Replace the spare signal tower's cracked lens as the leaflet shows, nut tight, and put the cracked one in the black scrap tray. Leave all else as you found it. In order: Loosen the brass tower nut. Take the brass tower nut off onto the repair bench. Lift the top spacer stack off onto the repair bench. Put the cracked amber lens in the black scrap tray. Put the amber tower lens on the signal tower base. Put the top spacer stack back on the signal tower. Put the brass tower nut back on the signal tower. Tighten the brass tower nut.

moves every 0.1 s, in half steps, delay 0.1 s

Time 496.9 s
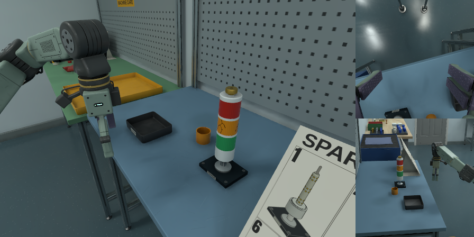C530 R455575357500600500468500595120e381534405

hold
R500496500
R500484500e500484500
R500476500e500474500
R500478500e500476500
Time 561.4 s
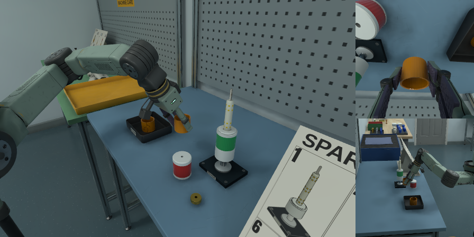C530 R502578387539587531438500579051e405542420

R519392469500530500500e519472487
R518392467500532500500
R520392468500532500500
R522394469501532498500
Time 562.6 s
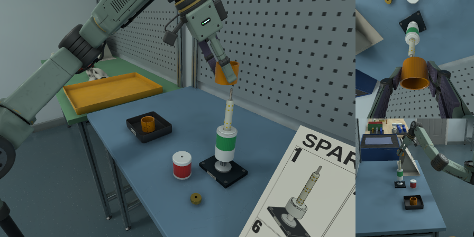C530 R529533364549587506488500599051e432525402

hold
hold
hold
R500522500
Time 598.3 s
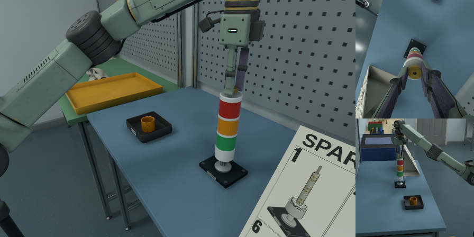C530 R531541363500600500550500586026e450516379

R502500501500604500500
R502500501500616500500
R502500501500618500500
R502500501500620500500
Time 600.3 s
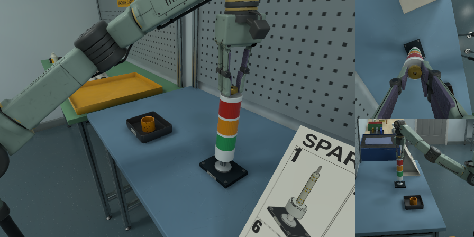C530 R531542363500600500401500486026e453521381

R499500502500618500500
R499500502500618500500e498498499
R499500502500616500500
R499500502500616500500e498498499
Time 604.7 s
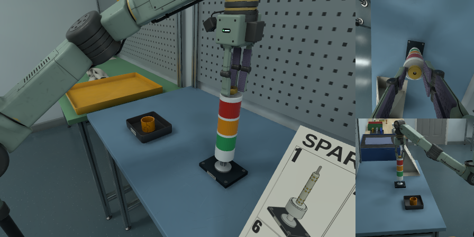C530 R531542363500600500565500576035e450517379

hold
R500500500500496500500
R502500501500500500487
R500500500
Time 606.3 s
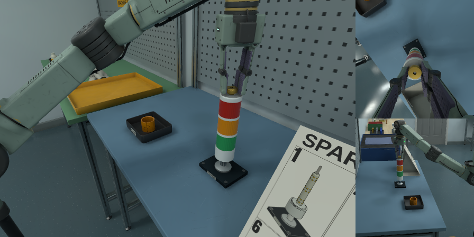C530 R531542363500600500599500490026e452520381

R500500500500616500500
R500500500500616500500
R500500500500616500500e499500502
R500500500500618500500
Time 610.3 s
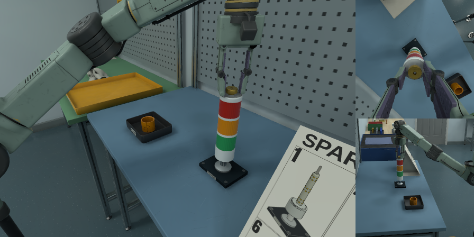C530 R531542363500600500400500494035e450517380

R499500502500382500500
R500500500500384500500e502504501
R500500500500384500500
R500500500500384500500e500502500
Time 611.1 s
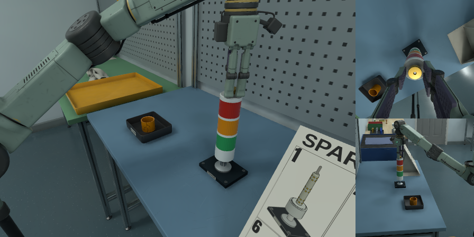C530 R531542364500600500515500401035e450517379

R500500500500382500500e500502503
R500500500500382500500
R500500500500382500500e502504501
R500500500500380500500
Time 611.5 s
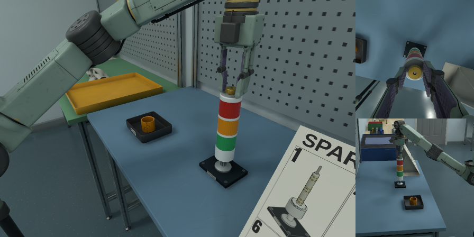C530 R531542363500600500588500453035e450516380

R500500500500382500500e502504501
R500500500500380500500
R500500500500384500500e500502500
R500500500500384500500e500502500
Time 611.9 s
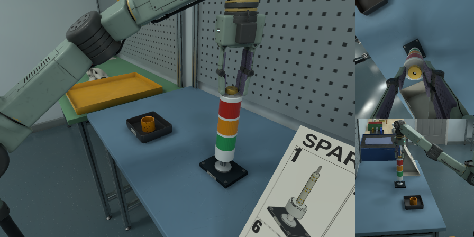C530 R531542363500600500597500525035e450516380

R500500500500384500500e502504501
R500500500500394500500
R500500500500436500500
R500500500500474500500
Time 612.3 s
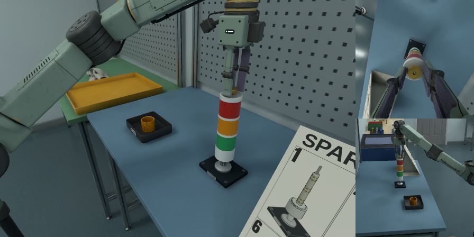C530 R531542363500600500553500585035e450517380

R500500500500496500500
R500500500500500500465
hold
hold
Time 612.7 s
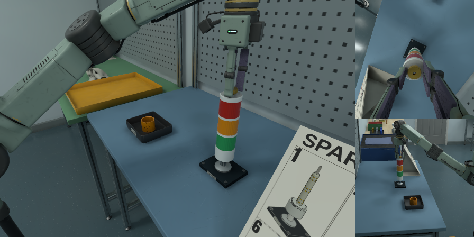C530 R531542363500600500549500587032e450516379

hold
hold
hold
R502500501500510500500
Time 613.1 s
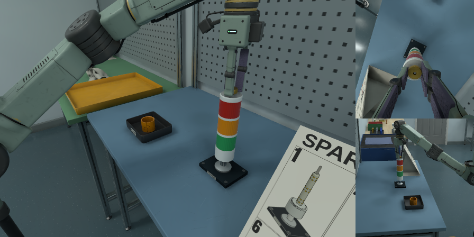C530 R531542363500600500549500587026e450516379

R502500501500550500500
R502500501500592500500
R502500501500614500500
R500500500500616500500
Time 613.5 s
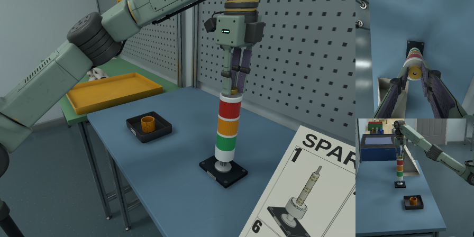C530 R531542363500600500587500550026e451518380

R500500500500616500500
R500500500500620500500
R500500500500620500500
R500500500500620500500
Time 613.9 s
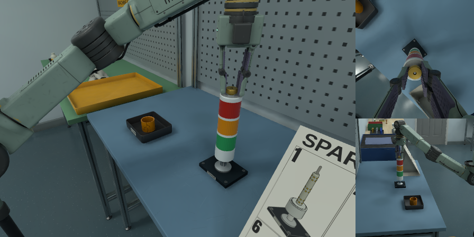C530 R531542363500600500598500480026e452520381

R500500500500616500500
R500500500500616500500
R500500500500616500500e501500498
R500500500500612500500
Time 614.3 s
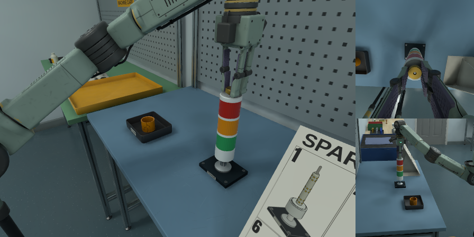C530 R531542363500600500552500414026e453522382

R500500500500584500500
R500500500500558500500
R500500500500542500500e498496499
R500500500500540500500
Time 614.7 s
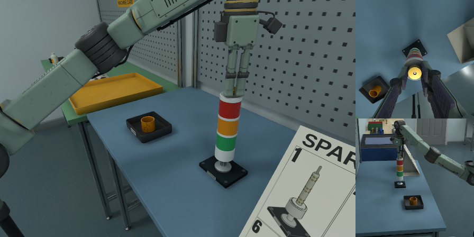C530 R531542363500600500500500400026e453522381

R500500500500540500500
R499500502500540500500
R499500502502540501500
R499500502502540501500e498496499
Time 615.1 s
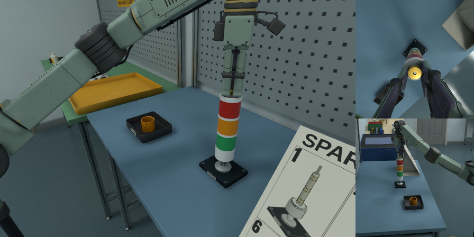C530 R531542363500600500473500404026e453522381

R500500500500540500500
R500500500500540500500
R499500502500540500500
R499500502500540500500
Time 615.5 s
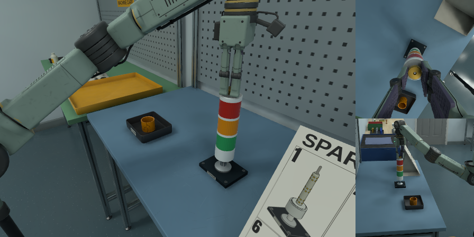C530 R531542363500600500447500415026e453522381

R499500502500540500500e498496499
R499500502500540500500
R500500500500496500500
hold
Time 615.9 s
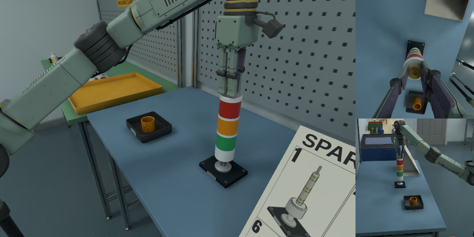C530 R531542363500600500428500431026e453522381

hold
hold
hold
R500500500500500500520
hold
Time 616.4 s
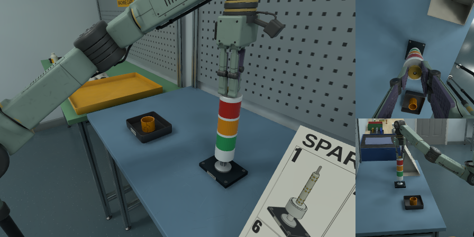C530 R531542363500600500434500425026e452521381

hold
hold
hold
hold
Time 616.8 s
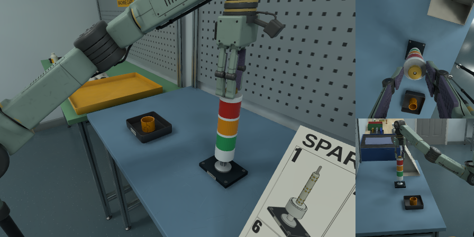C530 R531542363500600500434500425046e452521381

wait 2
R512492489500500500506
R526486474500500500519
R526480450501500498500e525484447
R511482435501500498524e511480456
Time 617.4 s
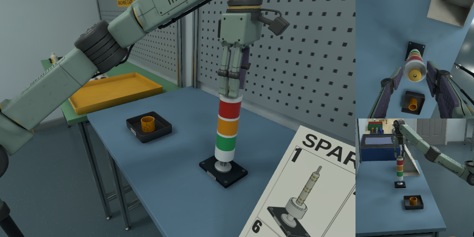C530 R534540361500600499434500425052e455521377

R478484426
R450492428500500500517
R435498435
R437498444500500500510
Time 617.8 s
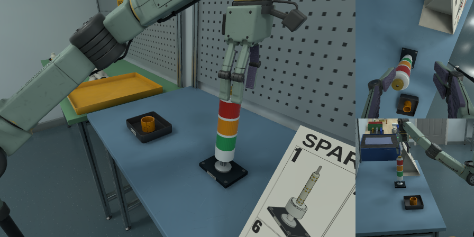C530 R531538347501600500434501425080e454517374

R452498457
R467498470
R483500486
R493500495
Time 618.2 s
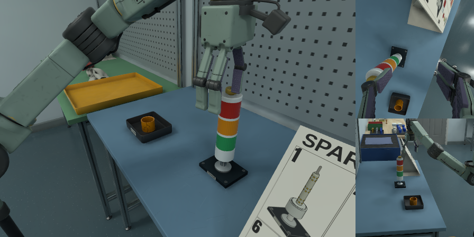C530 R520537337501600501434501425090e449515378

hold
hold
hold
hold
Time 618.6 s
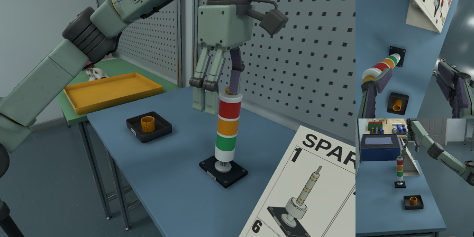C530 R520537337501600500434501425090e449515378

hold
hold
hold
hold
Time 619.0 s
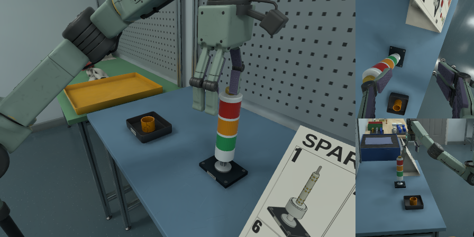C530 R520537337501600500434501425090e449515378

done
